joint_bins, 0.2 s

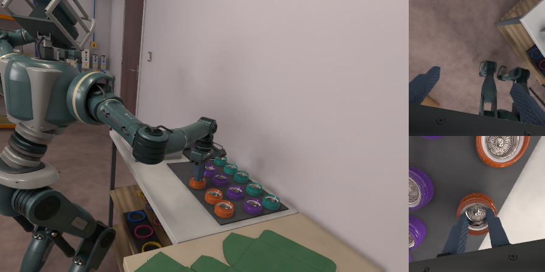R joints 114 115 -114 111 -100 92 -92, 248 -544 44, -1 0 -100, -100 -2 1, 29. L joints 140 64 -110 111 119 -107 47, 358 302 301, 0 0 -100, 0 -100 0, 110. Torso joints 317. Base. Camera -597 -900 499, 88 37 -30, 43 -89 15

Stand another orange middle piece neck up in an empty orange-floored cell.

129 124 147 134 137 148 135 78 128 128 128 128 128 128 128 255 128 128 128 128
